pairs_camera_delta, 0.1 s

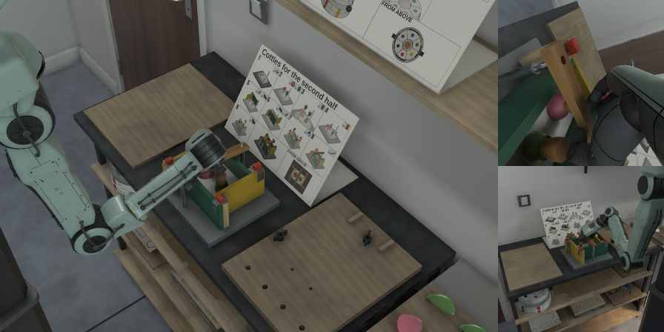R -96 -8 1804, 40 37 84, -61 -58 54, 10, tips 22 36 128, 24 76 130, 8 54 75, -13 52 67. Camera 1434, 0 -69 -73

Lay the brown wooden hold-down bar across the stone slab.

position x=+0 y=+0 z=+1 rotation rx=+0.0 ry=+0.1 rz=+0.0 grip=-10 thumb thumb_x=+0 thumb_y=+3 thumb_z=+0 index index_x=+1 index_y=-7 index_z=-3 middle middle_x=+0 middle_y=-1 middle_z=+1 ring ring_x=+0 ring_y=+0 ring_z=+0
